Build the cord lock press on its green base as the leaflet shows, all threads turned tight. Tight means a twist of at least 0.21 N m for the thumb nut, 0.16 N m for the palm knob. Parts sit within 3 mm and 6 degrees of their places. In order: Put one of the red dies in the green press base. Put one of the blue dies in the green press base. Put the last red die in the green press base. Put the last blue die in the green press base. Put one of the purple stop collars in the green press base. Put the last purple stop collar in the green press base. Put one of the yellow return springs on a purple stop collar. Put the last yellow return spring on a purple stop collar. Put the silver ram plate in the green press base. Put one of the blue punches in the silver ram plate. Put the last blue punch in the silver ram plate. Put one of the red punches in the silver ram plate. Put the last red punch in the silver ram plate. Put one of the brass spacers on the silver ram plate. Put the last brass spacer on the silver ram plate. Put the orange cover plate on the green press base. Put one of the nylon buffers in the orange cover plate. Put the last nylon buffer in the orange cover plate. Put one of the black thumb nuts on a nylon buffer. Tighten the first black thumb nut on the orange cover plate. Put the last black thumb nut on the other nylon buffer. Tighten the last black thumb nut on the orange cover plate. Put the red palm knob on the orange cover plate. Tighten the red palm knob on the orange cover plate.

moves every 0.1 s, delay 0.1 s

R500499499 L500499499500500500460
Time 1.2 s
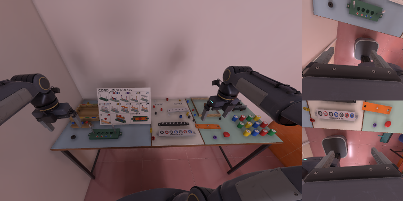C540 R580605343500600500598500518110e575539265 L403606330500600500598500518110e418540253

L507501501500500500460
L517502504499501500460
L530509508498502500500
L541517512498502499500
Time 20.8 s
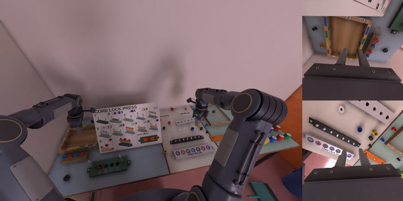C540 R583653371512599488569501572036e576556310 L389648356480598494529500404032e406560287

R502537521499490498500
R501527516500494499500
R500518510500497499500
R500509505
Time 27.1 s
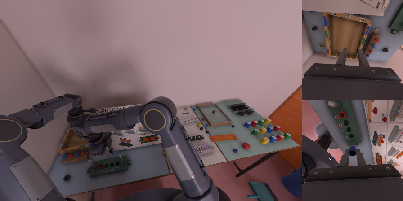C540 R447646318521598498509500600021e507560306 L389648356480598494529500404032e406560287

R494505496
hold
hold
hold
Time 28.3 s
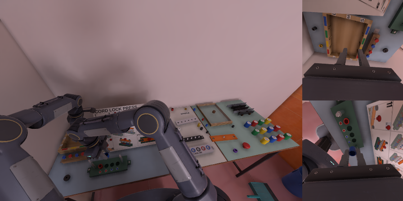C540 R443649316521598498508500600021e503562306 L389648356480598494529500404032e406560287

R502535498
R501541499
R501540499
R501535499
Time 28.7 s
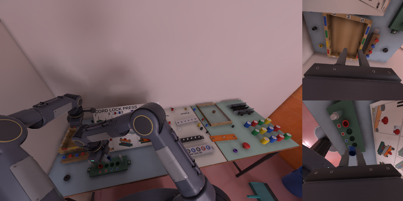C540 R443662316521598498508500600021e500567308 L389648356480598494529500404032e406560287

R501526499
R501517499
R501508499
hold
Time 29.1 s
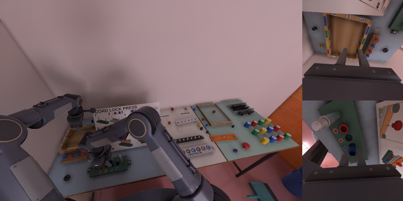C540 R443673316521598498508500600021e496572309 L389648356480598494529500404032e406560287

hold
hold
hold
R501504499
R501509499
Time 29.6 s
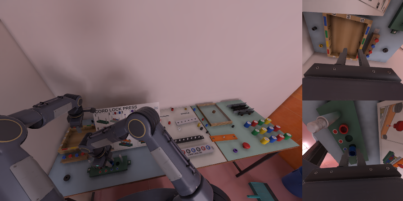C540 R443674316520598498508500600021e496573310 L389648356480598494529500404032e406560287

R501511499
R501509499
R501505499
hold
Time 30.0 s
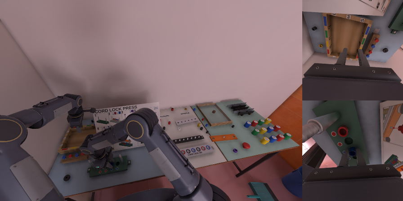C540 R443679316520598498508500600021e494575310 L389648356480598494529500404032e406560287

hold
R501499499500500500511
hold
hold
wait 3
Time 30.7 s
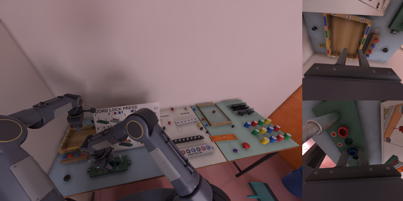C540 R443679316521598498508500600032e494575310 L389648356480598494529500404032e406560287

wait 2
R501487500
R501473500501500500504
R502457500
R505449500500501501500e520477497
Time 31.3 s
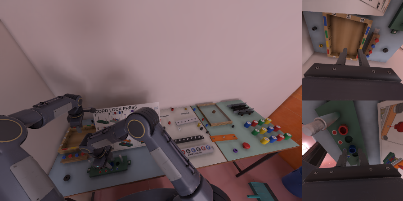C540 R443674316521598498508500600032e496572309 L389648356480598494529500404032e406560287

R515446504500504502500
R528453508500506502500
R541466512500509503500
R550482515500511504500
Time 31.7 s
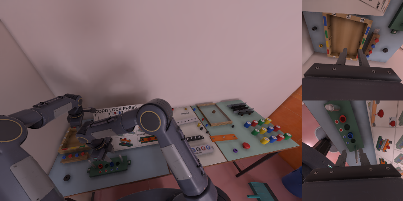C540 R449653318518598498512500599036e508561308 L389648356480598494529500404032e406560287

R556493518501512505500
R556500518502512505500
R556502518502512505500
R555502517501512504500
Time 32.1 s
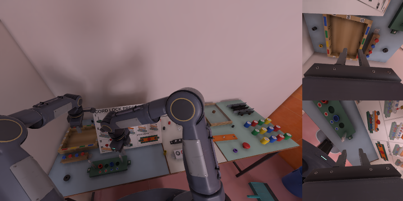C540 R470649325511599497528500596036e528551307 L389648356480598494529500404032e406560287

R556502518502513504500
R556503518502513505500
R557502518503513505500
R556502518503512504500
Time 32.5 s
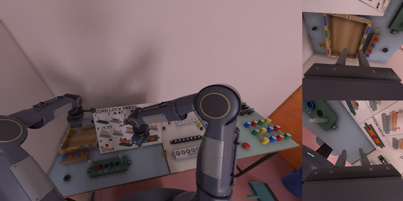C540 R493650332504600498545500589036e547546304 L389648356480598494529500404032e406560287

R556502519503512504500
R556503520503512504500
R555502522503513504500
R551502527504513504500
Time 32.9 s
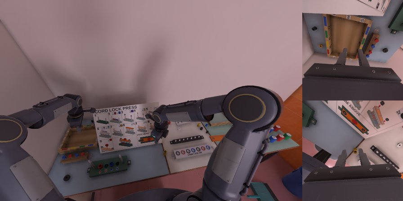C540 R516652340497600502560500580036e561544297 L389648356480598494529500404032e406560287

R545502535504514504500
R538503543504514504500
R527503551505514503500
R517503555505513503500
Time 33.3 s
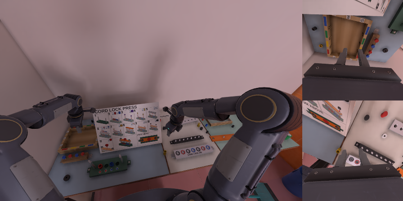C540 R534653355492599508575501566036e568545296 L389648356480598494529500404032e406560287

R511502559505513503500
R508502561505513503500
R506502560505513502500
R505502559505512502500
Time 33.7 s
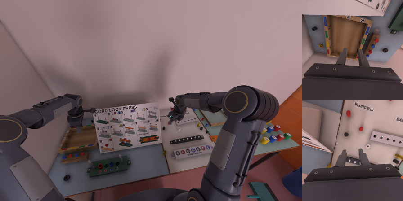C540 R540654379490598516586500551036e567551308 L389648356480598494529500404032e406560287

R506502560506512502500
R506502560506512502500
R506503559506512502500
R507506558506512502500
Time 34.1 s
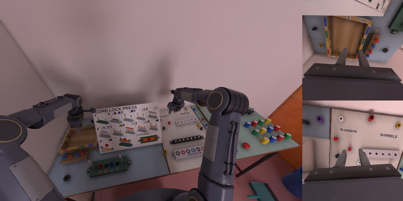C540 R543655403491597524593500536036e563562321 L389648356480598494529500404032e406560287

R511513556505511501500
R513520551504509501500
R515526542503506500500
R514527531502503500500
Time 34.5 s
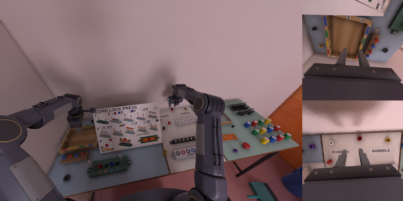C540 R548660426493595531598500521036e559578334 L389648356480598494529500404032e406560287

R511523519502502500500
R508516511
R504507505
hold
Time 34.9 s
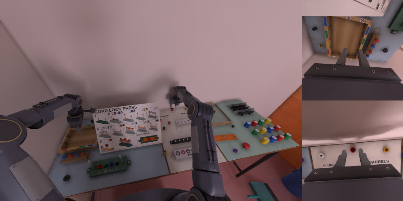C540 R552670436494594533598500518036e559593341 L389648356480598494529500404032e406560287

hold
hold
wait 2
R499499498
hold
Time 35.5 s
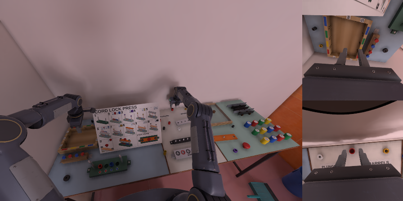C540 R553671437494594534598500518036e559594341 L389648356480598494529500404032e406560287

hold
hold
R499508499
R498517499
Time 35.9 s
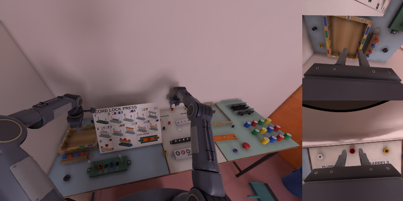C540 R553671437494594534598500518036e559594341 L389648356480598494529500404032e406560287

R499522498
R500519498
R500513499
R500508499
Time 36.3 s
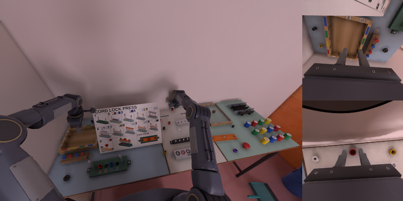C540 R552679436494594534598500518036e558598342 L389648356480598494529500404032e406560287

hold
hold
R500499499
R500499499500500500464
hold
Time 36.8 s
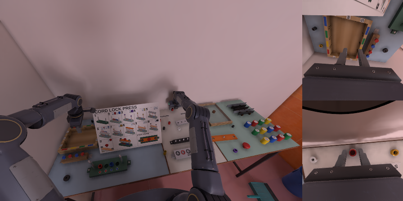C540 R552681437494594534598500518036e558599343 L389648356480598494529500404032e406560287

hold
hold
hold
hold
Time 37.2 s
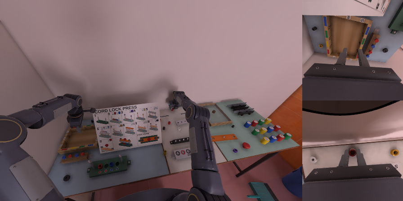C540 R552681437494594534598500518021e558600343 L389648356480598494529500404032e406560287

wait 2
R499487497
R497474495
R489460487
R482457477500499500500
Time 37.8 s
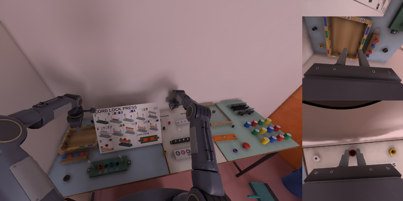C540 R551676436494594534598500518021e558595341 L389648356480598494529500404032e406560287

R479455467500498500500
R481461460499496500500
R484469454499493500500
R487475447499491500500
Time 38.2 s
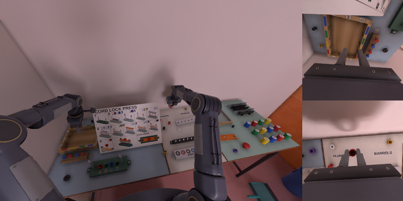C540 R544659424493594534598500520021e558574332 L389648356480598494529500404032e406560287

R491485442499490500500
R493492441500489500500
R495496439500487500500
R496496439499487501500
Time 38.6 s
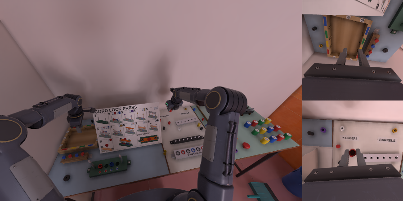C540 R539652402489594533594499533021e562557317 L389648356480598494529500404032e406560287

R497497439499488501500
R496497440499488500500
R495497439499487500500
R492496441499487500500
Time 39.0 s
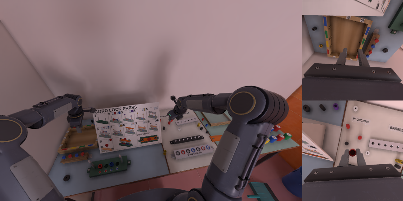C540 R537651377483594530587500550021e569548301 L389648356480598494529500404032e406560287

R485496441500486500500
R475496445500485500500
R464497453499485500500
R455497461499486500500
